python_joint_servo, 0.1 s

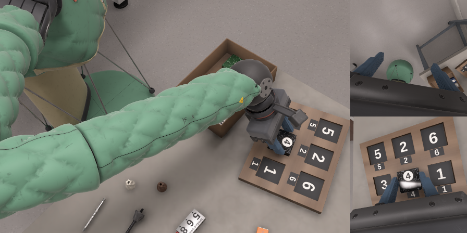R joints -31 116 22 122 78 -57 77, 703 -466 839, 42 -10 -90, -40 -91 -8, 49. L joints 112 25 -93 87 109 -97 62, 809 13 1055, 0 0 -100, 0 -100 0, 110. Torso joints 453. Camera 569 -847 1582, -13 50 -85, 99 7 -12
right.servo_j([-0.537, 2.024, 0.391, 2.124, 1.367, -0.987, 1.351])
right.gripper.move(0.049)
left.servo_j([1.959, 0.436, -1.622, 1.512, 1.911, -1.700, 1.090])
left.gripper.move(0.110)
torso.move(0.453)

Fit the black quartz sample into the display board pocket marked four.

right.servo_j([-0.541, 2.025, 0.389, 2.122, 1.360, -0.984, 1.354])
right.gripper.move(0.039)
